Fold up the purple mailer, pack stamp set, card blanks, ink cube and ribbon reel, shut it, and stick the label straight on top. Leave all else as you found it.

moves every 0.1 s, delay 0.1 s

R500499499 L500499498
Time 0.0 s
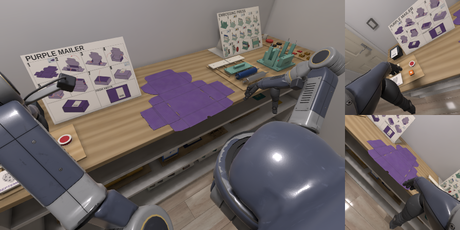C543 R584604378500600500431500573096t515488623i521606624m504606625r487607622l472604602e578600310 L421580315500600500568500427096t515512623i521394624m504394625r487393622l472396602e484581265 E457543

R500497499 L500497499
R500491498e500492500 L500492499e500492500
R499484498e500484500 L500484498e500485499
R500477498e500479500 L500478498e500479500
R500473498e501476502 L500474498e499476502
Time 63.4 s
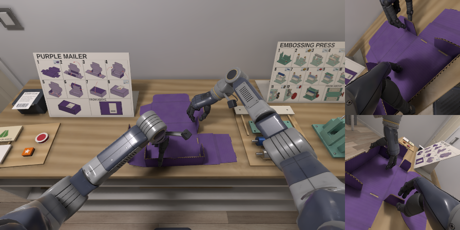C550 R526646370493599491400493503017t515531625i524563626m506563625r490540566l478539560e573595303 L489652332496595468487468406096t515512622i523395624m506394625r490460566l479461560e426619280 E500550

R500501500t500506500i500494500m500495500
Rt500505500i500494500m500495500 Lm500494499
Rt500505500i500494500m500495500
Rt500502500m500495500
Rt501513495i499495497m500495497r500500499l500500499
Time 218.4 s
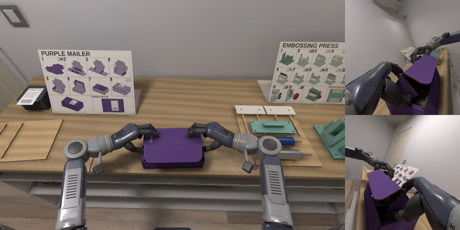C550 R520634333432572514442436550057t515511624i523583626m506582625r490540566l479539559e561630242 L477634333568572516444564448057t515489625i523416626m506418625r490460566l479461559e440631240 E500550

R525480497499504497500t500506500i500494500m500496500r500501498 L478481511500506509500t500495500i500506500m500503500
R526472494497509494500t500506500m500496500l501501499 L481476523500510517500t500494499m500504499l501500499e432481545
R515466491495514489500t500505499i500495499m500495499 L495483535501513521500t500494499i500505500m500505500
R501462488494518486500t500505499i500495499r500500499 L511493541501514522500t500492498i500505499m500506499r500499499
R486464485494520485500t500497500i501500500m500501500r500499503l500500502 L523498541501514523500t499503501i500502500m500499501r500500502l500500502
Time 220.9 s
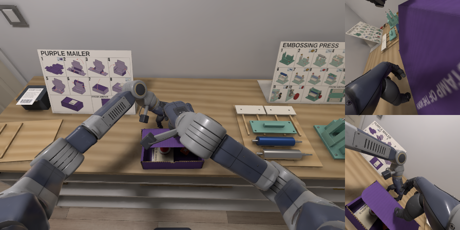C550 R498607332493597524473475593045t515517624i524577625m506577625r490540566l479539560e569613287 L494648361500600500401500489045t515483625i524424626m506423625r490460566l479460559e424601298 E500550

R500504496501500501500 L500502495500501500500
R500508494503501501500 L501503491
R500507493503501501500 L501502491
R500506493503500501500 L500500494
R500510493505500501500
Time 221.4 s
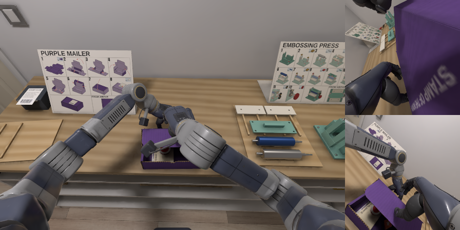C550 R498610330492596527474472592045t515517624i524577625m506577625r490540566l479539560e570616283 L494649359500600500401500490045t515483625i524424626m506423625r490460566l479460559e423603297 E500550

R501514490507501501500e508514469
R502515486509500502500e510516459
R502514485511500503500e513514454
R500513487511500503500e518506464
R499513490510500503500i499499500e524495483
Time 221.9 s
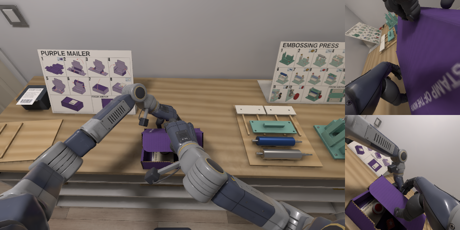C550 R498617325488590543476455586045t515517624i524578625m506577625r490540566l479539560e575624264 L494649358500600500401500490045t515483625i523424626m506423625r490460566l479460559e423603297 E500550

R500517494e521492495
R500521498499499500500e512495499
R499520502496499499500e504499500
R499515504496500499500
R500512506497500499500
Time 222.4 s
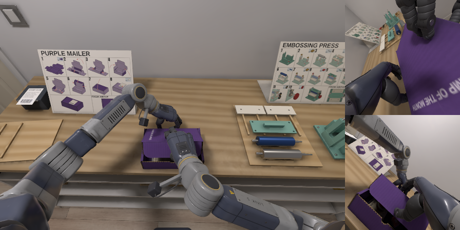C550 R498626324487588546476452585047t515515624i523578625m506577625r490540566l479539560e583622260 L494649358500600500401500490045t515483625i523424626m506423625r490460566l479460559e423603297 E500550

R500511506496500499500i500498500
R500510506496500499500
R500509504496500498500
R500509502500500499500t499503501i500497501 Li501499499
R501512498505500501500
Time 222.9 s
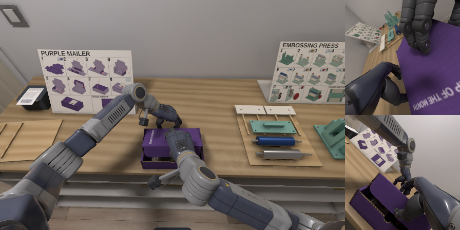C550 R498631326488591540476458587048t515514624i523578625m506577625r490540566l479539560e581623259 L494649358500600500401500490045t515483625i523424626m506423625r490460566l479460559e423603297 E500550

R501513495507500502500t499505500
R501513494507500502500t499506499i501497500
R501509497497500499500t500506499e498502496
R500502500484501495500t500506499e474515491
R499498502479500493500e455522485 Li500499501
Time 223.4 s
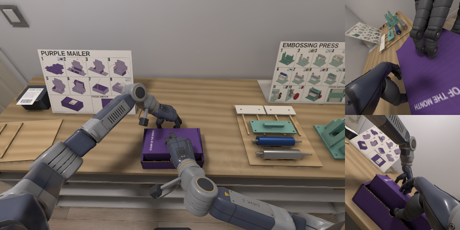C550 R498636325488590543477456586047t515515625i525577626m506577625r490540566l479539560e586621258 L494649358500600500401500490045t515483625i524423625m506423625r490460566l479460559e423603297 E500550

R500500501480499494500i499497499
R501504500483499495500t499506499e470508507
R501505500484500495500e489497531
R500504501487500495500t499507499 Li500501500
R500505502490500496500t499507499
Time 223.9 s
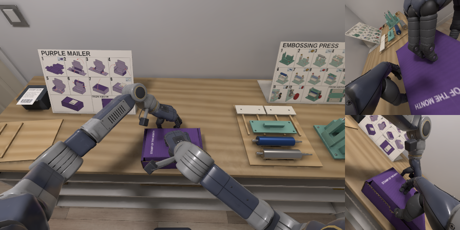C550 R498637325496599513474486595048t515515624i524578625m506578625r490540566l479539560e569627260 L494649359500600500401500490046t515483625i524422626m506423625r490460566l479460559e423603297 E500550

R501507501493500498500t499508499m500499500
R501507501495500499500i499497500
R501506501t499507499
R501505500 Li500501500
Rt500503500i499500500
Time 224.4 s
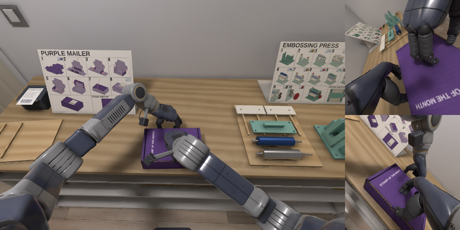C550 R498640325499600502473498596040t515520624i524574625m506576625r490540566l479539560e568625267 L494649358500600500401500490045t515483625i523423626m506423625r490460566l479460559e423603297 E500550

Rt500499501
R500498498t501495501i500501500m500501501
R500493498t501494501i500502500 Li501501499
R500486499i501502500
R500482499t500498500
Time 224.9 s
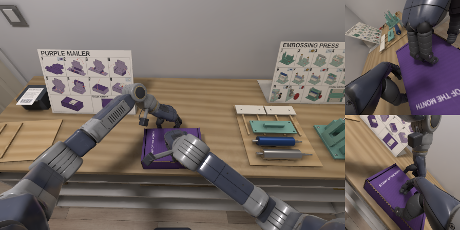C550 R498638325499600501473498596043t515518625i523575625m506577626r490540566l479539560e568625267 L494649358500600500401500490045t515483625i524424625m506423625r490460566l479460559e423603297 E500550

R500487499
hold
hold
Li500500501
R501499499500499500500t500504500i500497500m500496499 L500498499t500496500i500502501m500503500
R510494504501496500500i500499500m500497499 L500488504t500494500i500504501m500505500
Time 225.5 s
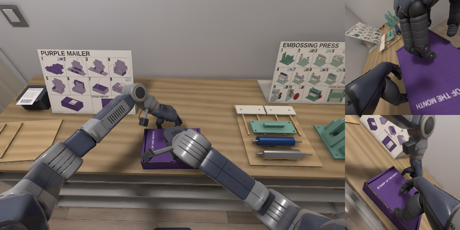C550 R498634325499600501473498596045t515517624i524576625m506577626r490540566l479539560e568623271 L494649358500600500401500490045t515483625i524423625m506423625r490460566l479460559e423603297 E500550

R521489510502492500500t501514498i499494499m500493498r500500498l500500498 L500475508i500505500
R536484515502487501500t500502500i500499500m500499500r499500500l500500499e525496490 L499460508500499500500t500495500i500506500m500505500e497480514
R549480517502482501500t500511498i500494499m500495499r500500499l500500499 L496447504500497499500t501494499i499504499m500503499r500500499
R556480515502480501500t499496501i501500501m500500501r500500501l500500501 L484449494501490497500t500498500i500502500m500502500r499500500
R558482512501480500500m500500501 L470460483502482494500m500501500
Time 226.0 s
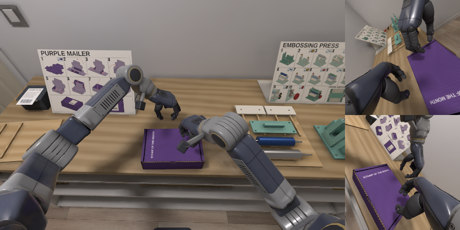C550 R516626332498600504451495587029t515527624i524571625m506571624r490540565l479539559e578621267 L493629361501600501401502486029t515475624i523431625m506430625r490460566l479460559e421596301 E500550

R558484509500481500500 L461473477503477492500
R557487505500483500500 L458483475504475491500t500501500e470527451
R554494497504496503500 L459491474503475491500
R551501487509511506500e484520450 L461495473503476492500
R549504482511519507500 L457500473503479494500
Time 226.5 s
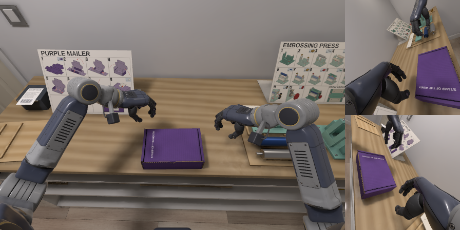C550 R548621335493599509435489575035t515522625i524572626m506572625r490540566l479539559e590618257 L471618349515598511419518445030t515476625i524430626m506430625r490460566l479460559e405608278 E500550

R547504481510520506500 L451504474503482496500
R539503485509517505500 L449507476503483498500
R531503489507513504500e452512491 L449508477503482498500
R524503492504510503500e463507500 L450508477503482498500
R517503494503507502500e475503502 L451508477503483498500
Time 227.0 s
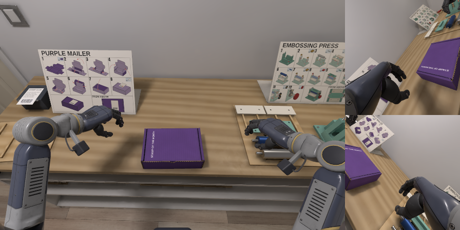C550 R569622328488595529461469587035t515522625i524572626m506572625r490540566l479539559e564630238 L447619338516596523443528423030t515476625i524430626m506430625r490460566l479460559e414624247 E500550

R509502496502504501500e487501501 L458507479502486499500e544512483
Re497501501 L466505483501489499500e538509497
R500500499 L475505487501492499500e528505502
L483504491500495500500e518502502
L490502495500497500500e508501502
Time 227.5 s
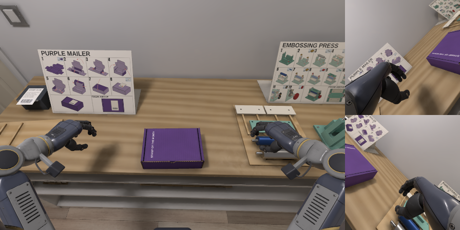C550 R573623327488594533468465588035t515522625i524572626m506572625r490540566l479539559e557631239 L424622328513594532467534412030t515476625i524430626m506430625r490460566l479460559e437630238 E500550

hold
hold
R500499499
hold
B502507500
B506520500
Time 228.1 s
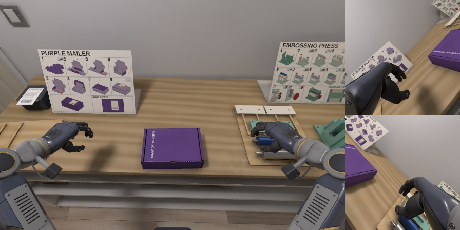C550 R573623327488594532468466588035t515522625i524572626m506572625r490540566l479539559e557631239 L423623327512594532468534412030t515476625i524430626m506430625r490460566l479460559e439631239 E500550

B510535500
B513545500
B514551500
B514552500
B513547500
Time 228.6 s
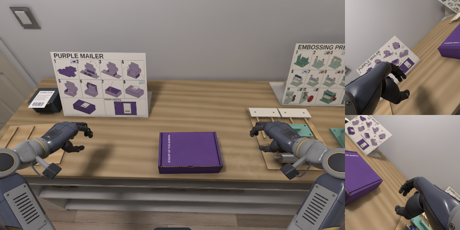C550 R573623327488594532468466588035t515522625i524572626m506572625r490540566l479539559e557631239 L422623327512594532468534412030t515476625i524430626m506430625r490460566l479460559e439631239 E500550

B511537500
B507524500
hold
hold
hold
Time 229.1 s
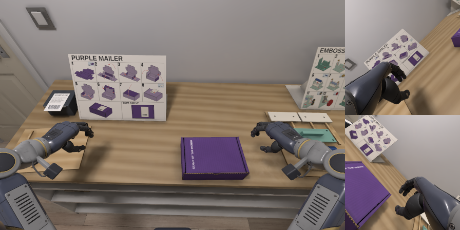C550 R574622326489594532468466588035t515522625i524572626m506572625r490540566l479539559e559631238 L424623327513594532468534412030t515476625i524430626m506430625r490460566l479460559e441631238 E500550

hold
hold
hold
hold
hold
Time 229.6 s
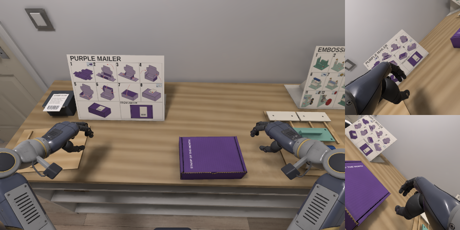C550 R573623327488594532468466588035t515522625i524572626m506572625r490540566l479539559e557631239 L423623327512594532468534412030t515476625i524430626m506430625r490460566l479460559e439631239 E500550

hold
L486496505503498500500
L470494513507495499500
L458494518510493498500
L451494522512492498500
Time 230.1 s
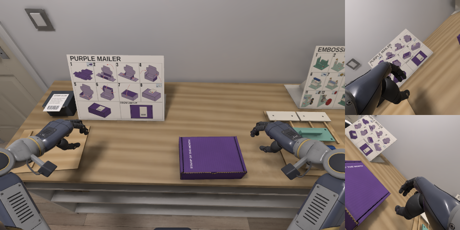C550 R573623327488594532468465588035t515522625i524572626m506572625r490540566l479539559e557631239 L416621330511592537471539412030t515476625i524430626m506430625r490460566l479460559e434630239 E500550

L448495524513492498500
L447498525513492498500
L448501525513491498500e478493504
L448504524514491498500e480493505
L449511522514491499500
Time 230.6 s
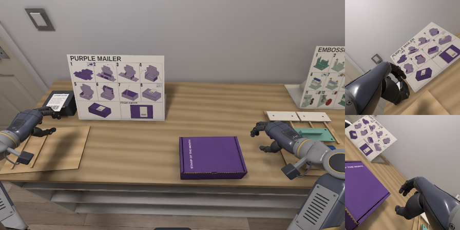C550 R573623327488594532468465588035t515522625i524572626m506572625r490540566l479539559e557631239 L388619345508581559486559421030t515476625i524430626m506430625r490460566l479460559e421627241 E500550

L450519521513491499500
L456528524511492499500
L464533526509493499500
L479531526
L493526524502498500500
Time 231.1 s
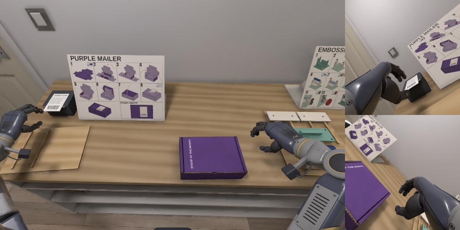C550 R573623327488594532468465588035t515522625i524572626m506572625r490540566l479539559e557631239 L362630360501566576499576434030t515476625i524430626m506430625r490460566l479460559e412622250 E500550

L501520518
L503514512
L502507506500500501500
hold
hold
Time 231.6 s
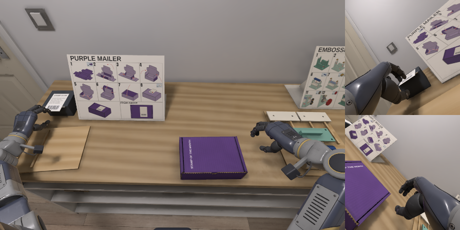C550 R573623327488594532468466588035t515522625i524572626m506572625r490540566l479539559e557631239 L360640369500564577500577436030t515476625i524430626m506430625r490460566l479460559e410620258 E500550

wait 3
L501499498
hold
L501498499
hold
hold
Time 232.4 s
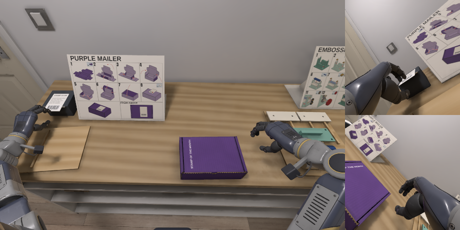C550 R573623327488594532468466588035t515522625i524572626m506572625r490540566l479539559e557631239 L360640369500564577500577436030t515476625i524430626m506430625r490460566l479460559e410620258 E500550

L501499507
L500500514500501500500
L500500516
L500499515
L501498513
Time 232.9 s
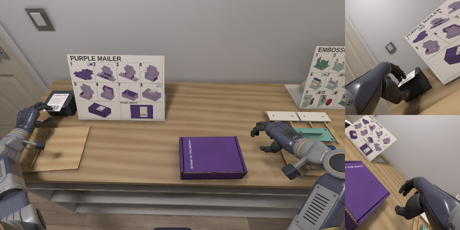C550 R573623327488594532468466588035t515522625i524572626m506572625r490540566l479539559e557631239 L360640374501564577499577436030t515476625i524430626m506430625r490460566l479460559e408617262 E500550

L501498510
L501499507
L501499505
hold
hold
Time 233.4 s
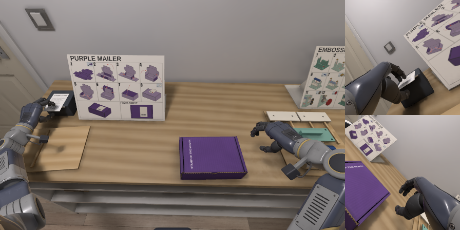C550 R573623327488594532468466588035t515522625i524572626m506572625r490540566l479539559e557631239 L360640380501564577499577436030t515476625i524430626m506430625r490460566l479460559e406615267 E500550

hold
Lt500494500i500506500m501505500
hold
Li500506500m500505500
Lt500495500i500506500m500505500
Lt500496500i500506500m500505500
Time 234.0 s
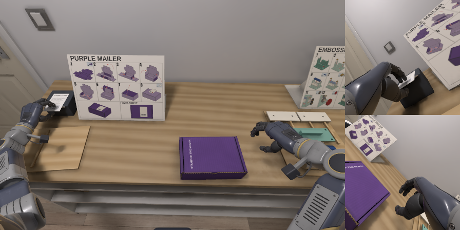C550 R573623327488594532468466588035t515522625i524572626m506572625r490540566l479539559e557631239 L360640380501564577499577436019t515470625i524437626m506436625r490460566l479460559e406615267 E500550

Lt500495500i500506500m500505500
Lt500495500i500507500m500505500
Lt500495500i500507500m500505500
Lt500495500i500507499m500505500
Lt500499500i499501499m500505500
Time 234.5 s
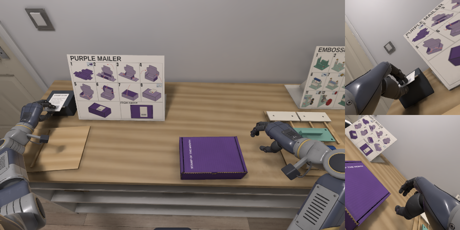C550 R573623327488594532468466588035t515522625i524572626m506572625r490540566l479539559e557631239 L360640380501564577499577436006t515465625i524444626m506443625r490460566l479460559e406615267 E500550

Lt500497499i499502499m500501500
Lt501490497i498506498m499503498r500500499
Lt501483494i498509497m499506496r501500497l500500498
Lt502480492i497511496m499509495
Lt502482493r500500497l501500497
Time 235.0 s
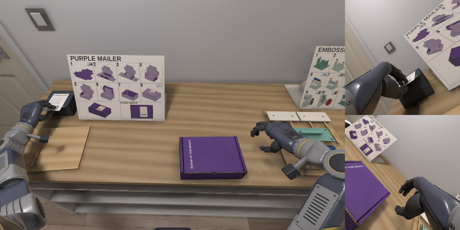C550 R573623327488594532468465588035t515522625i524572626m506572625r490540566l479539559e557631239 L360640380501564577499577436002t515462624i524446626m506444625r490460564l478460558e406615267 E500550

Li497512496r500500497
Lt502487496m500509496r500500497l501499498
Lr500500497l500500498
Lt501486495r500500497l500500498
Ll500500498
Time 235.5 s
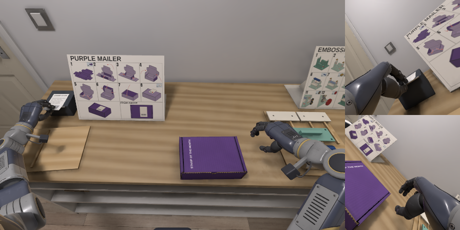C550 R573623327488594533468465588035t515522625i524572626m506572625r490540566l479539559e557631239 L360639380501564577499577436000t515460624i524447626m507445625r490460560l479460555e406615268 E500550

Lr500499497l500499498
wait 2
Lr499499499l500499498
L500503500
L500500500
L500497501r500498499e496498497
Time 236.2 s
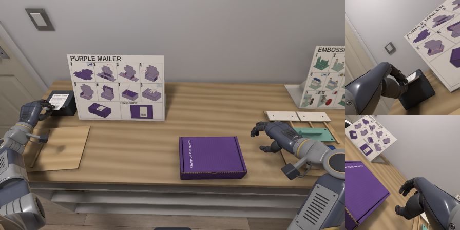C550 R573623327488594532468465588035t515522625i524572626m506572625r490540566l479539559e557631239 L360639380501564577499577436000t515460624i524447626m507446625r490459557l478458551e406615268 E500550

L500493502
L500487503
L500482505
L500478507
L500476508
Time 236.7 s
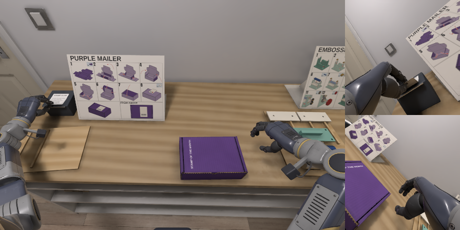C550 R573623327488594532468466588035t515522625i524572626m506572625r490540566l479539559e557631238 L360633382501564576499576436000t515459623i523448626m507448624r490457556l478458551e405614266 E500550

L500475507
L501475505
L501474501
L501473494
L501473485e493501483
